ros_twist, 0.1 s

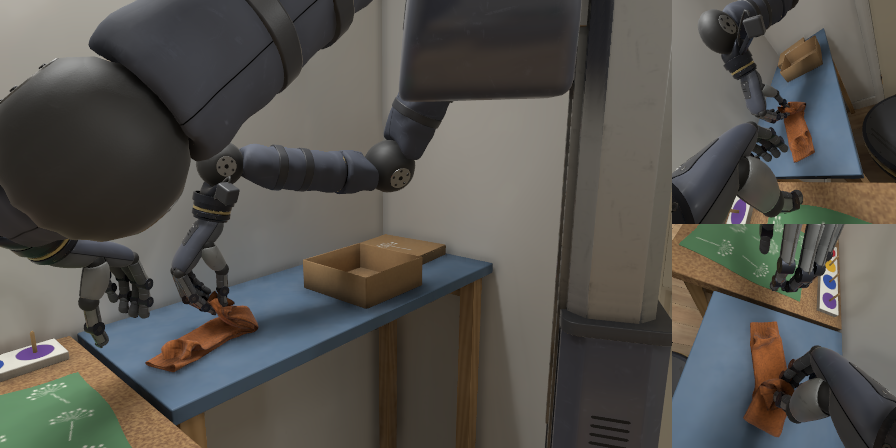R 442 1 56, -29 -25 -92, 70 61 -38, 0, tips 17 42 123, 21 58 125, 4 57 125, -12 54 122, -28 56 110. L 463 186 98, 0 -11 -99, -2 99 -11, 55, tips 15 -12 124, 21 -82 125, 4 -82 125, -12 -83 122, -28 -85 109. Base. Camera -8 660 357, 34 -91 -22, -94 -34 -3

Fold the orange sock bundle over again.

right_twist: {linear: {x: 0.021, y: 0.037, z: -0.039}, angular: {x: -0.13, y: 0.07, z: 0.13}}
right_gripper: {position: 0.000}
right_thumb: {thumb_x: 0.000, thumb_y: 0.000, thumb_z: 0.000}
right_index: {index_x: 0.000, index_y: 0.000, index_z: 0.000}
right_middle: {middle_x: 0.000, middle_y: 0.000, middle_z: 0.000}
right_ring: {ring_x: -0.010, ring_y: 0.010, ring_z: 0.000}
right_little: {little_x: 0.010, little_y: 0.010, little_z: 0.000}
left_twist: {linear: {x: 0.000, y: 0.000, z: 0.000}, angular: {x: 0.00, y: 0.00, z: 0.00}}
left_gripper: {position: 0.056}
left_thumb: {thumb_x: 0.000, thumb_y: 0.000, thumb_z: 0.000}
left_index: {index_x: 0.000, index_y: 0.000, index_z: 0.000}
left_middle: {middle_x: 0.000, middle_y: 0.000, middle_z: 0.000}
left_ring: {ring_x: 0.000, ring_y: 0.000, ring_z: 0.000}
left_little: {little_x: 0.000, little_y: 0.000, little_z: 0.000}
cmd_vel: {linear: {x: 0.000, y: 0.000}, angular: {z: 0.00}}
